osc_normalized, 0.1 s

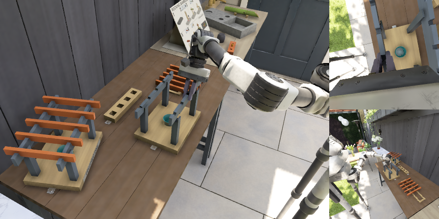R 674 192 197, -7 44 -89, 99 15 -1, 12. Camera 304 932 828, 41 -64 -65, -82 -57 4

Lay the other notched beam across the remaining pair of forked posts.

[0.000, -0.003, -0.009, 0.000, 0.000, 0.000, 0.88]
